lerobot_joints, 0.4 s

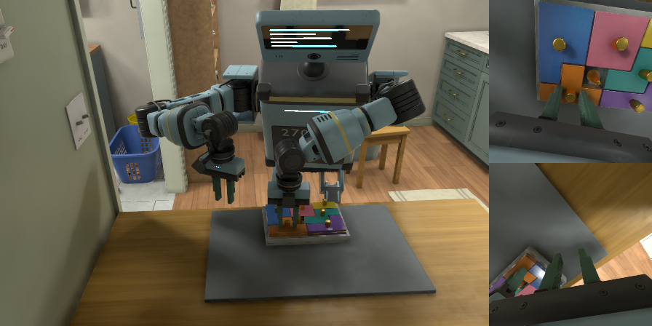R joints 120 47 -78 107 93 -101 79, 498 -225 141, 0 0 -100, -31 -95 0, 28. L joints 141 -1 -118 85 -66 65 80, 489 -51 65, 0 -1 -100, -7 100 -1, 28. Torso joints 348. Base. Camera 1399 -6 737, -87 -15 -47, -16 99 -3
{"right_j1.pos": 120.0, "right_j2.pos": 46.7, "right_j3.pos": -78.0, "right_j4.pos": 107.3, "right_j5.pos": 92.6, "right_j6.pos": -100.7, "right_j7.pos": 78.6, "right_grip.pos": 26, "left_j1.pos": 140.9, "left_j2.pos": -1.0, "left_j3.pos": -117.7, "left_j4.pos": 84.9, "left_j5.pos": -65.7, "left_j6.pos": 65.3, "left_j7.pos": 79.6, "left_grip.pos": 26, "t1.pos": 347.7, "forward.pos": 0.0, "left.pos": 0.0, "turn_left.pos": 0.0}

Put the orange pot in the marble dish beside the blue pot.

{"right_j1.pos": 120.0, "right_j2.pos": 46.7, "right_j3.pos": -78.0, "right_j4.pos": 107.3, "right_j5.pos": 92.6, "right_j6.pos": -100.7, "right_j7.pos": 78.6, "right_grip.pos": 26, "left_j1.pos": 143.6, "left_j2.pos": 0.2, "left_j3.pos": -115.5, "left_j4.pos": 85.3, "left_j5.pos": -63.7, "left_j6.pos": 68.3, "left_j7.pos": 78.9, "left_grip.pos": 26, "t1.pos": 347.7, "forward.pos": -0.2, "left.pos": 0.1, "turn_left.pos": 0.0}
